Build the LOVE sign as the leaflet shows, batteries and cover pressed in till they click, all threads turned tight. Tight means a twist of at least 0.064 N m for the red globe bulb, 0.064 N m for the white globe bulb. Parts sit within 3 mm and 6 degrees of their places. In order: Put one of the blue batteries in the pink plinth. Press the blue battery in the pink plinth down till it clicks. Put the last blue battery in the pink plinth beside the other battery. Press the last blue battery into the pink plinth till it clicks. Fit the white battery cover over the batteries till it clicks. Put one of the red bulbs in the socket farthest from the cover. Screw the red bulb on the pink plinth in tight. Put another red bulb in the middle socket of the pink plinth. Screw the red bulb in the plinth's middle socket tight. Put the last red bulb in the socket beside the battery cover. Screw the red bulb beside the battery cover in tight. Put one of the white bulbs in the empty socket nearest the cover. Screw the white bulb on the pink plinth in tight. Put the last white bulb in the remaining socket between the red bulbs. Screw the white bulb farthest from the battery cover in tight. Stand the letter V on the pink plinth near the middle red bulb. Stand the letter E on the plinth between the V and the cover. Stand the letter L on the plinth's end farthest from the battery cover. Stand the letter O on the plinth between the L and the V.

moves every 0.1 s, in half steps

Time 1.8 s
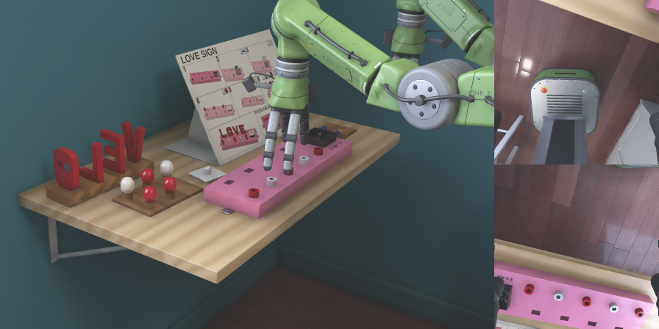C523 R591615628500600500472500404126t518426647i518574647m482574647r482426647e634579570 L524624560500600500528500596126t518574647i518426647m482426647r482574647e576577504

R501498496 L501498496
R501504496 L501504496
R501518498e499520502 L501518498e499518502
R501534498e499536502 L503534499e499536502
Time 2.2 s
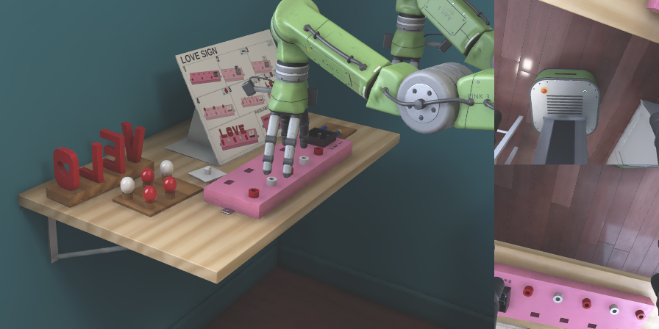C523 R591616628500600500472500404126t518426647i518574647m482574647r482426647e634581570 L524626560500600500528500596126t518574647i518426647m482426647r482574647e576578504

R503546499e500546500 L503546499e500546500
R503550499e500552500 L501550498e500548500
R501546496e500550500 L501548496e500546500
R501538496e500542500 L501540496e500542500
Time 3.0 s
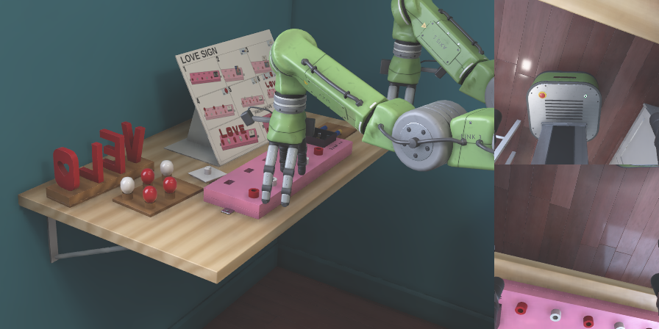C523 R591631628500600500472500404126t518426647i518574647m482574647r482426647e634596570 L524641559500600500528500596126t518574647i518426647m482426647r482574647e576593504

hold
hold
hold
B504499495
B512498486
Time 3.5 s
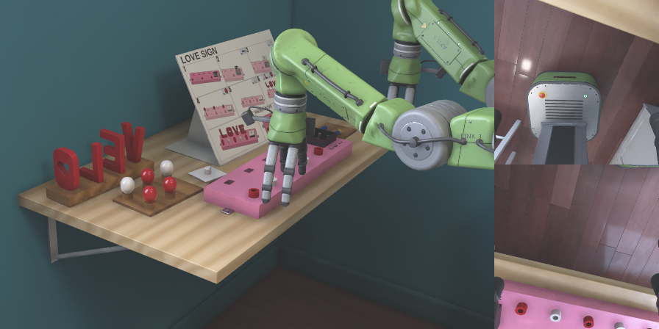C523 R592631628500600500472500404126t518426647i518574647m482574647r482426647e633596570 L524641560500600500528500596126t518574647i518426647m482426647r482574647e576593505

B522497476
B530495467
B537494458
B543492451
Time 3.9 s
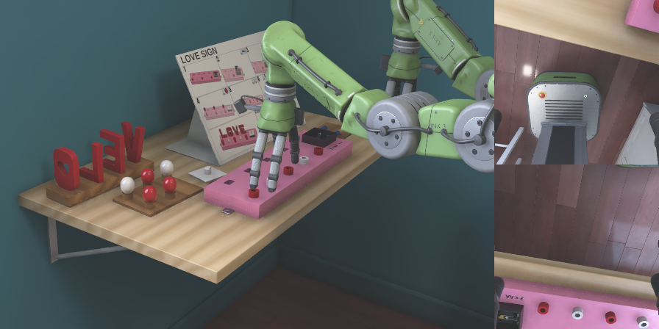C523 R593631638500600500463500407126t518426647i518574647m482574647r482426647e628596576 L519640577500600500537500593126t518574647i518426647m482426647r482574647e565593517

B548491445
B550490442
B553490439
B554489438
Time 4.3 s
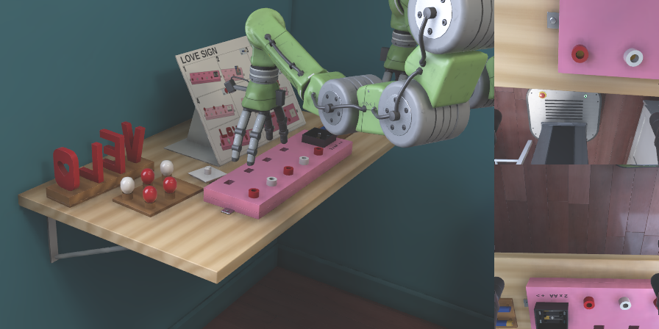C523 R596631657500600500447500415126t518426647i518574647m482574647r482426647e621596589 L513641609500600500553500585126t518574647i518426647m482426647r482574647e548593542

B554489438
B552489440
B549491444
B544492449
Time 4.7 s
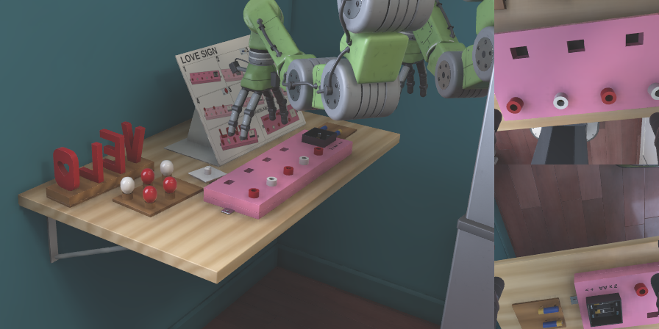C523 R604631675500600500433500426126t518426647i518574647m482574647r482426647e616596603 L513641643500600500567500574126t518574647i518426647m482426647r482574647e536593570

B537493456
B531494464
B523496473
B515498483
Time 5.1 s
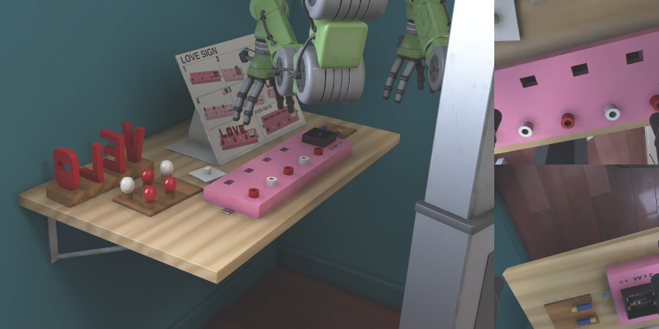C523 R611631685500600500425500434126t518426647i518574647m482574647r482426647e615596612 L517641663500600500575500566126t518574647i518426647m482426647r482574647e531593588

R500496494 B507499493
hold
hold
hold
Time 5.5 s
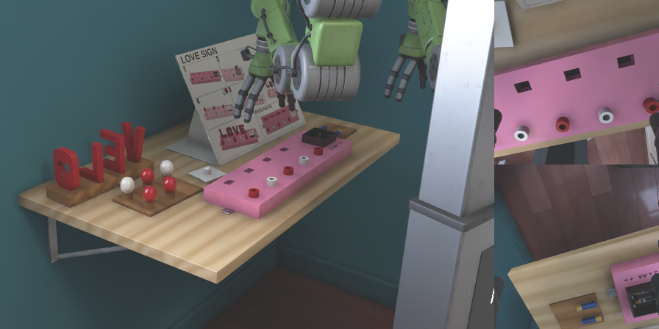C523 R612631685500600500424500435126t518426647i518574647m482574647r482426647e615596613 L518641665500600500576500565126t518574647i518426647m482426647r482574647e531593590

hold
hold
hold
hold
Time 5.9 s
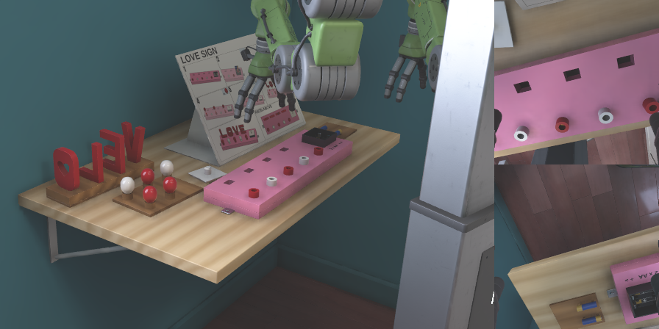C523 R611631686500600500424500435126t518426647i518574647m482574647r482426647e615596614 L518641666500600500576500565126t518574647i518426647m482426647r482574647e531593591

hold
hold
R496502501500504500500t500505500i500495500m500495500r500505500 L488498481500494500500t500495500i500505500m500505500r500495500
R489508507500510500500t500510500i500490500m500490500r500510500 L470498464500486500500t500489500i500511500m500511500r500489500
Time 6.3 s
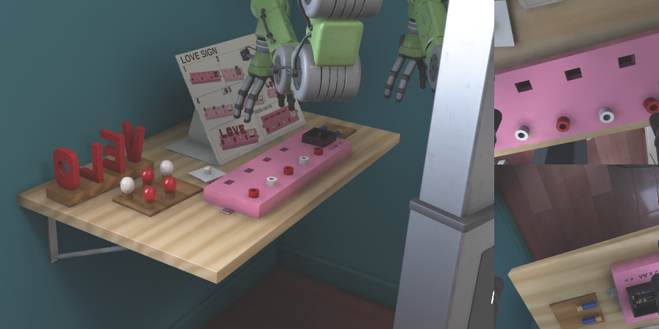C523 R611631686500600500423500436126t518427647i518573647m482573647r482427647e615596614 L517641664500600500575500566126t518573647i518427647m482427647r482573647e530594590

R483512513500514500500t500512500i500489500m500489500r500511500 L451496445500478500500t500488500i500512500m500512500r500488500
R480512516500516500500t500510500i500489500m500489500r500511500e495510520 L436496429500470500500t500490500i500511500m500511500r500489500
R476516519502522501500t500507500i500489500m500489500r500511500e495510521 L427496418500466500500t500493500i500511500m500511500r500489500
R473520522502526501500t500505500i500489500m500489500r500511500e491512525 L423496412500462500500t500495500i500511500m500511500r500489500
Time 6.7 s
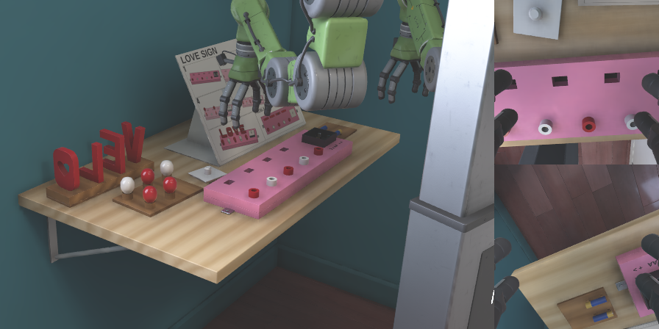C523 R607635690500600500416500446101t518441647i518558647m482558647r482442647e614598618 L504640650500600501560499580101t518559647i518442647m482442647r482558647e527597579

R470524526500528500500t500505500i500489500m500489500r500511500e490514528 L421496409498462499500t500495500i500511500m500511500r500489500
R466526531502532501500t500506500i500489500m500489500r500511500e490510528 L423496410498462499500t500494500i500511500m500511500r500489500
R463530534502534501500t500507500i500489500m500489500r500511500e488510530 L424496408497462501500t500493500i500511500m500511500r500489500
R463530534502534501500t500508500i500489500m500489500r500511500 L425496404497462501500t500492500i500511500m500511500r500489500e492494451
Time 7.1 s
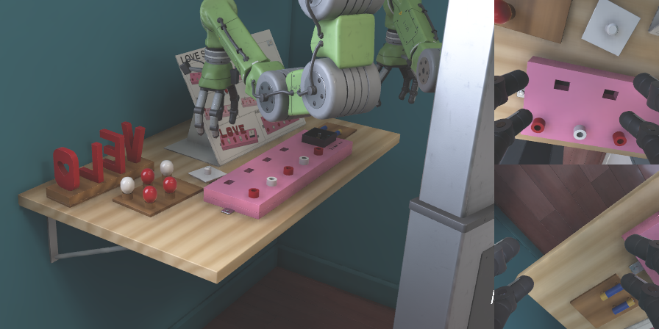C523 R601640696500600499407500464084t518447647i518547647m482547647r482453647e611601625 L489639634501600501538499593084t518553647i518453647m482453647r482547647e523600567

R464528532502534501500t500509500i500489500m500489500r500511500 L430496402498462499500t500491500i500512500m500512500r500488500e494486449
R464528532502534501500t500509500i500488500m500488500r500512500 L433494401498462499500t500491500i500512500m500512500r500488500e497484453
R464530532502534501500t500509500i500488500m500488500r500512500e491512520 L434492397497462501500t500491500i500512500m500512500r500488500e497492459
R463530534502534501500t500509500i500487500m500487500r500513500 L439492396497464501500t500491500i500512500m500512500r500488500e496494463
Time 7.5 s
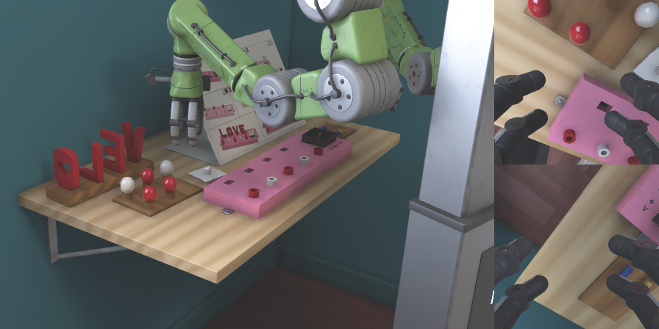C523 R592648705500600500400500492057t518459647i518532647m482532647r482468647e608604632 L472638610500600501507499600056t518541647i518469647m482469647r482531647e522597556

R463530534502534501500t500512500i500493500m500493500r500507500e491504520 L441492395497464501500t500488500i500506500m500506500r500494500e500488464
R465530534502534501500t500512499i500494499m500494499r500506499 L444492394498462499500t500488500i500505500m500505500r500495500e498486468
R465528534502534501500t500513500i500496500m500496500r500504500 L446490392500462500500i500501500m500501500r500499500
R465530532502534501500t500505498i500490497m500490497r500510497 L449494391497464501500t500488496i500520493m500520493r500480493
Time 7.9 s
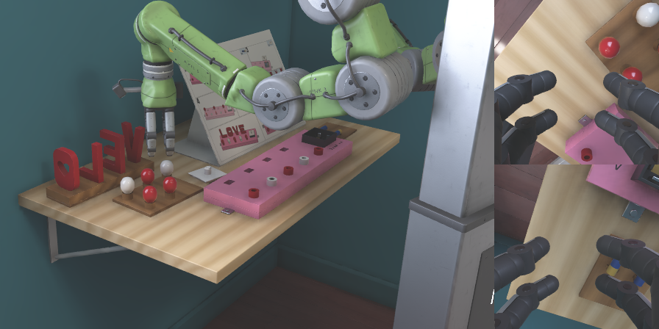C523 R585654712500600500401500515037t518471647i518524647m482524647r482476647e604605640 L461636591501600501482499598037t518529647i518476647m482476647r482524647e522595549

R465530532502532501500t500519493i500468486m500468486r500532486 L451494398497466501500t500497500i500501500m500501500r500499500
R466532531502532501500t500503500i500500501m500500501r500500501 L456496407498468499500t500491498i500511497m500511497r500489497
R469528527502528501500t500512497i500488495m500488495r500512495 L465502429498476499500t500501502i500491503m500491503r500509503
R474526525502526501500t500494503i500517506m500514505r500486505 L477508452497484501500t500501501
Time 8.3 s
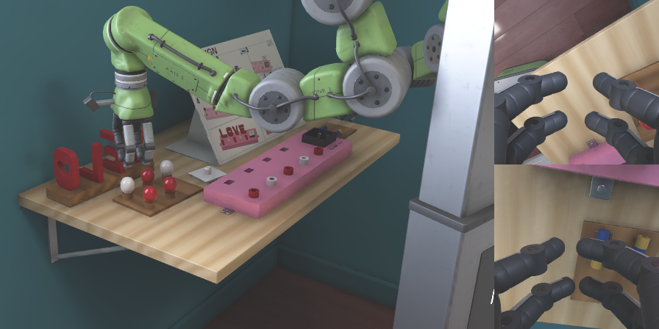C523 R576662720500600500409501541010t518484644i518510643m482511644r482489644e600605647 L449636569501600501457500591019t518519645i518485645m482485645r482515645e519595545

R480522521502520501500t500495502 L490506475499492502500
R484520516502516501500t500493503
R488518511501512503500
R494514506501508503500
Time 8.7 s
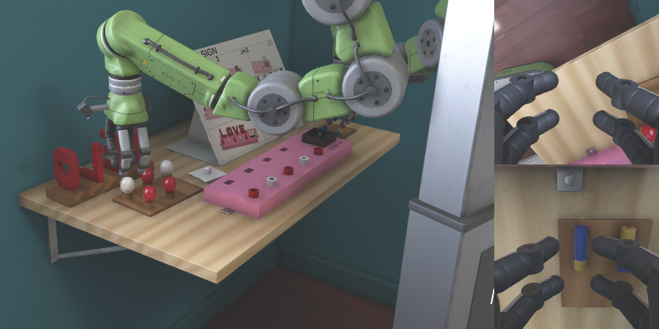C523 R572666724500600500414500552025t518479646i518520646m482519646r482481646e598604651 L448637566500600501454499589029t518523647i518477647m482477647r482523647e519596544

R497506501 L501500498
hold
R501498498500500500500
hold
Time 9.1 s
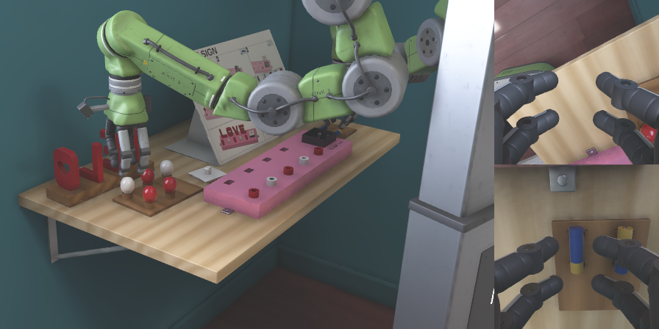C523 R572668724500600500416500554026t518479647i518521646m482520646r482480646e598604651 L448637566500600500454500589029t518523647i518477647m482477647r482523647e519596544

hold
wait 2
R503498497 L503498497
hold
hold
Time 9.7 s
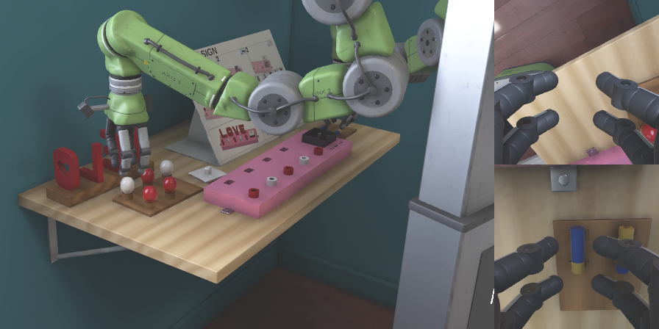C523 R572668724500600500416500554026t518479647i518521646m482520646r482480646e598604651 L448637566500600500454500589029t518523647i518477647m482477647r482523647e519596544

hold
R501516498t500501500
R500534500t500511496i500486495m500486495r500514495 L501498498
R502536501t500502500i500499500m500499500r500501500
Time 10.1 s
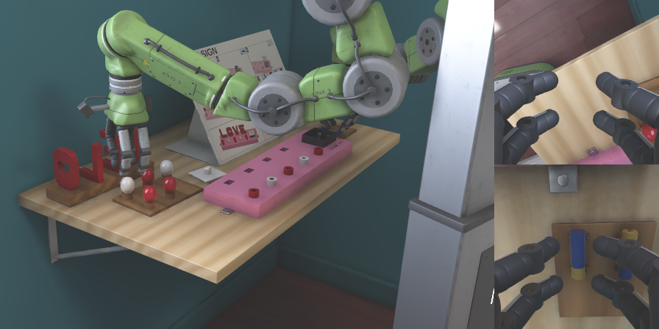C523 R572671724500600500416500554021t518481646i518519646m482518646r482482646e598605652 L448637566500600500454500589029t518523647i518477647m482477647r482523647e519596544

R502528501t500508498i500489497m500489497r500511497
Rt500517493i500476489m500476489r500524489
R501504498t500498501i500503502m500504502r500496502
R501500496t500493503i500507503m500507503
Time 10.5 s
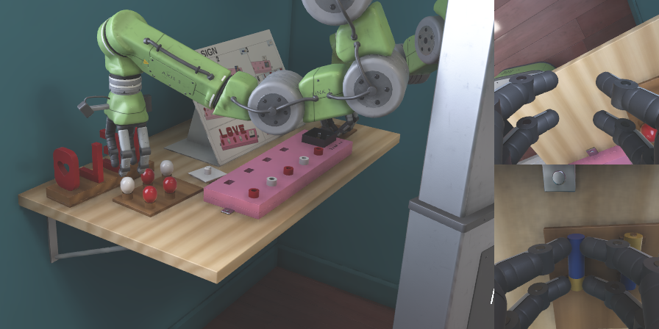C523 R572675725500600500416500554006t518488644i518511644m482512645r482487645e598605652 L448636566500600500454500589029t518523647i518477647m482477647r482523647e519595544

Rt500491503i500509504m500508503r500493503
Rt500496501i500506502m500505501r500495501
Rt500499500i500501500m500501500r500499500
Rt500501500
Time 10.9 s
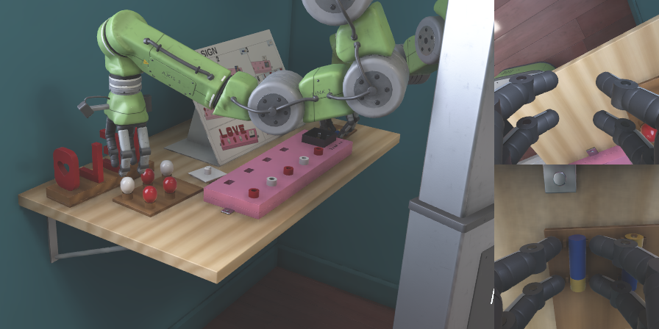C523 R572675725500600500416500554021t518481647i518518647m482519647r482481647e598605652 L448637566500600500454500589029t518523647i518477647m482477647r482523647e519595544

Rt500504500i500496500m500496500r500503500
Rt500506500i500495500m500495500r500505500
Rt500506500i500495500m500494500r500505500
Rt500501500i500494500m500494500r500505500
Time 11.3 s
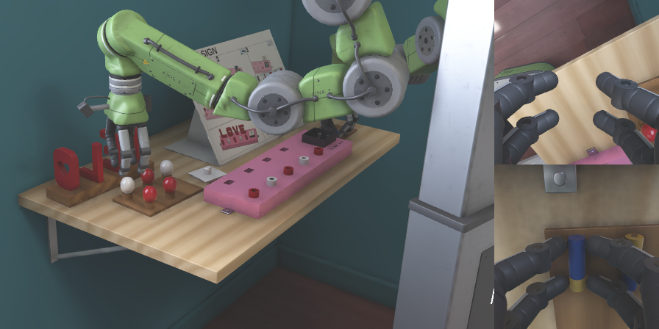C523 R572675725500600500416500554014t518485647i518515647m482515647r482485647e598605652 L448636566500600500454500589029t518523647i518477647m482477647r482523647e519595544

Rt500502499i500498499m500498499r500501499
Rt500506497i500494497m500493497r500506497
R501500498t500509497i500490496m500490496r500510496
R501488498t500509497i500490496m500489496r500510496
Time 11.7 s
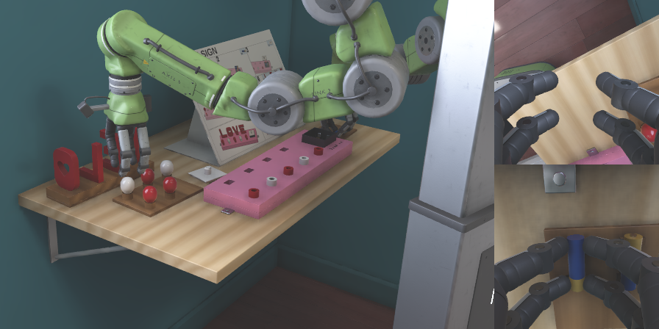C523 R572675725500600500416500554009t518487646i518512646m482512646r482487646e598605652 L448637566500600500454500589029t518523647i518477647m482477647r482523647e519595544

R501476498i500488496m500489496r500511496
R501460498t500509497i500487495m500488495r500512496
R497448490502500501500t500509496i500486494m500487494r500513495
R485440469506500508500
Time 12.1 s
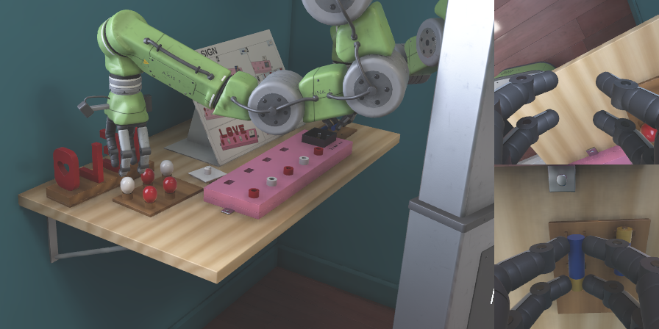C523 R572669724499600500416499554008t518488647i518512646m482512646r482488646e598605650 L448637566500600500454500589029t518523647i518477647m482477647r482523647e519595544

R472438448510502514500
R460452425512502519500
R452472412515500524500
R450488411514500526500
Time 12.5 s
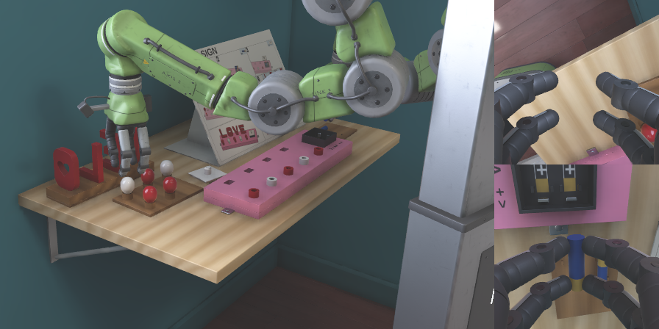C523 R563657710486598511417482553007t518488646i518512646m482512646r482488646e602612634 L448637566500600500454500589029t518523647i518477647m482477647r482523647e519595544

R454496419512500525500
R466506440511500518500
R478514461506500513500
R490510480
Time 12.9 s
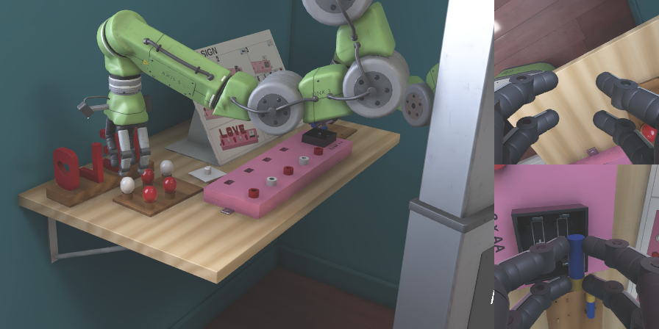C523 R554658697472594519421467551007t518488646i518512646m482512646r482488646e606618619 L448637566500600500454500589029t518523647i518477647m482477647r482523647e519595544

hold
R501500498
hold
R503502499
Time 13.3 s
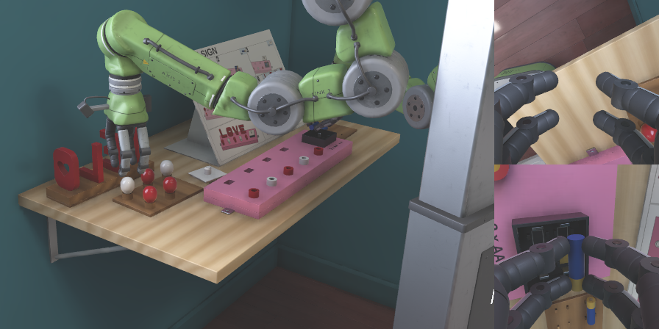C523 R554659696472594519421466551007t518488646i518512646m482512646r482488646e607619618 L448637566500600500454500589029t518523647i518477647m482477647r482523647e519595544

R502512501
R502522501502498501500
R502524501t500510495i500485493m500486494r500514494
R503518499
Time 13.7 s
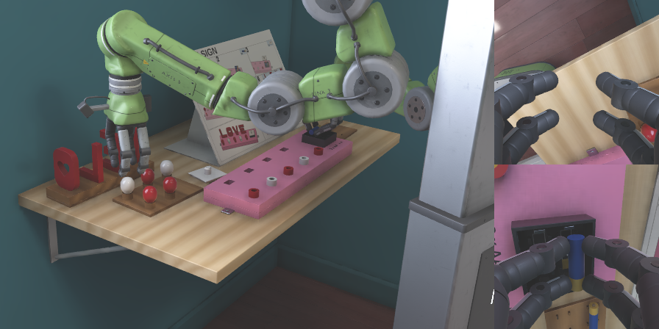C523 R554663696471594519421466550007t518488646i518512646m482512646r482488646e607620617 L448637566500600500454500589029t518523647i518477647m482477647r482523647e519595544

R503512499
R501510498
R501506498
hold
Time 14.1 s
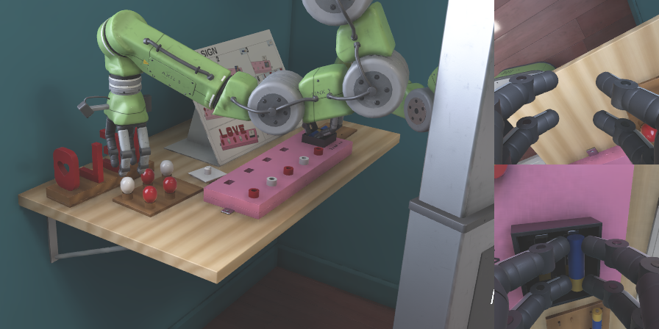C523 R554665696471594519421466550007t518488646i518511646m482512646r482488646e607620617 L448637566500600500454500589029t518523647i518477647m482477647r482523647e519595544

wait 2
Rt500505498i500493497m500493497r500507497
Rt500500501i500499500m500499500r500501500
Rt500499500i500501500m500501500r500499500
Rt500499500i500502500m500502500r500498500
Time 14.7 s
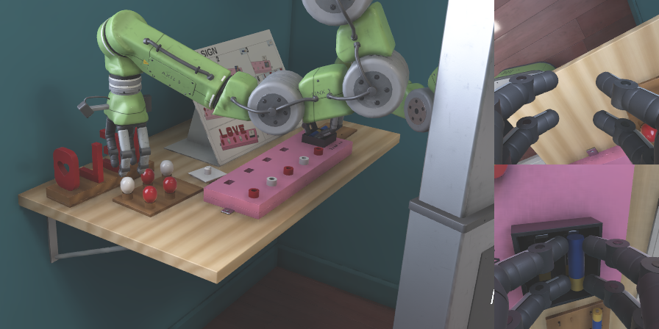C523 R554665696471594519421466550010t518487647i518513646m482513646r482487646e607620617 L448637566500600500454500589029t518523647i518477647m482477647r482523647e519595544

Rt500498499i500502500m500502500r500498500
Rt500497500i500503500m500503500r500497500
Rt500497500i500504500m500504500r500496500
Rm500504500r500495500
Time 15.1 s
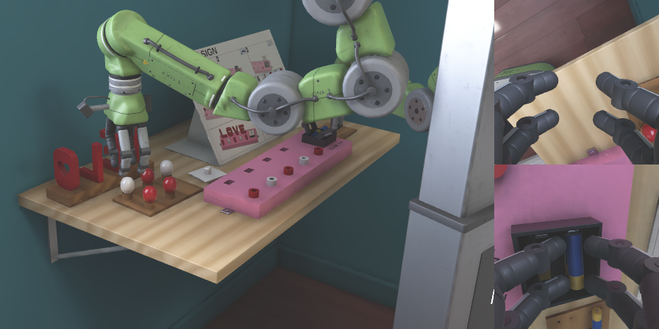C523 R554665696471594519421465550015t518484646i518515646m482514646r482486646e607620617 L448637566500600500454500589029t518523647i518477647m482477647r482523647e519595544

Ri500504500m500505500
Rr500495500
R503494499t500499500i500504501m500504501r500494501
R503480499
R503478499i500500501m500500501
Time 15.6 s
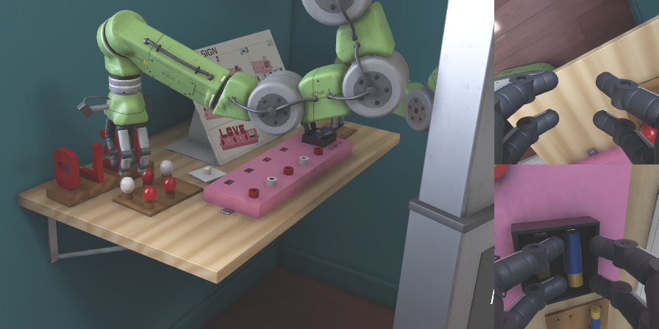C523 R554663696471594519421466550020t518483646i518518646m482519646r482482646e607620617 L448637566500600500454500589029t518523647i518477647m482477647r482523647e519595544

R503486499i500499500m500499500r500499501
Ri500499500m500499500r500501500
Rt500499500
R500500500r500501500
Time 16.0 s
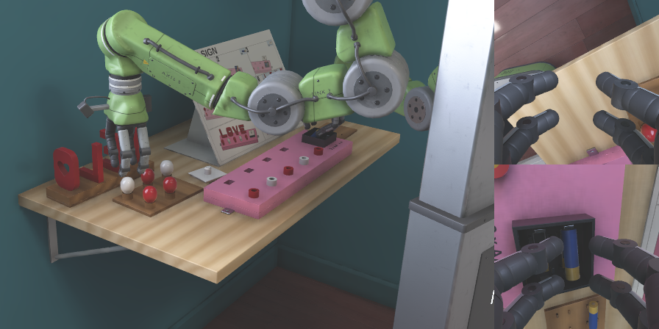C523 R554662696471594519421466550020t518482646i518518646m482518646r482481646e607619617 L448637566500600500454500589029t518523647i518477647m482477647r482523647e519595544

Rt500504500i500495500m500496500r500504500
hold
Rm500496500r500504500
Rt500504500i500495500m500495500r500504500
